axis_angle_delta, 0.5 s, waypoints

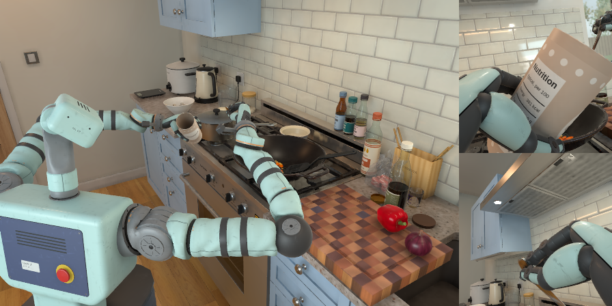R 501 -292 356, 64 74 -21, 65 -37 67, 0, tips 14 36 104, 18 45 106, 3 44 105. L 564 -132 243, -17 -80 -57, -64 53 -55, 53, tips 13 -7 104, 17 -72 106, 4 -73 106. Camera -519 -593 721, 86 26 -44, 27 -96 -3

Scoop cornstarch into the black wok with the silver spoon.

right position: -5.0 3.6 4.6; rotation: 0.26 -0.33 0.91 21.5; thumb: 0.2 3.0 -1.7; index: -0.3 -2.6 -1.4; middle: 0.1 -1.0 -0.6
left position: 1.4 -0.3 2.4; rotation: 0.83 -0.50 -0.26 15.9; gripper: 3.8; thumb: 0.1 -1.6 -0.2; index: 0.0 1.0 0.0; middle: -0.1 0.7 -0.1
